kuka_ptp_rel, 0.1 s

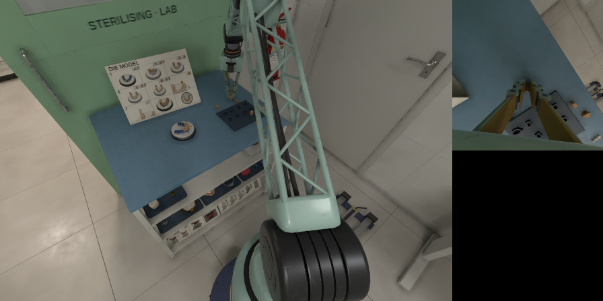R joints 29 61 69 0 50 15, 885 -479 37, 0 0 -100, -71 -71 0, 14. Torso joints 156. Base. Camera 43 165 761, 52 -37 -77, -58 -81 0

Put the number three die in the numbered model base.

PTP_REL {A1 -0.07, A2 -0.71, A3 0.32, A4 0.00, A5 0.39, A6 0.07}
GRIP(8.4)
